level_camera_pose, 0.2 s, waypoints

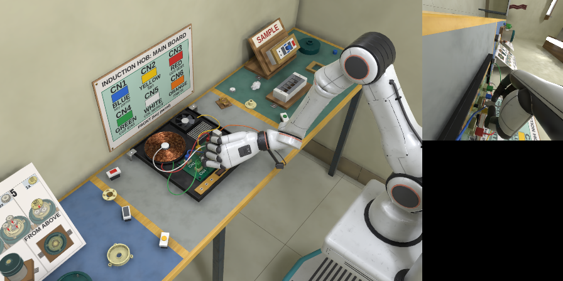R -13 1093 980, -71 43 56, -66 -11 -74, 2, tips 25 49 154, 26 82 156, 9 64 89, -14 62 79, -31 59 72. Base. Camera 1153, 0 73 69, 100 0 0
R497773495429543556434489426002t500500500i500500500m500500500r500500500l500500500 B500500500

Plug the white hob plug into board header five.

R497773495429543556434489426000t500505498i501495498l501500500
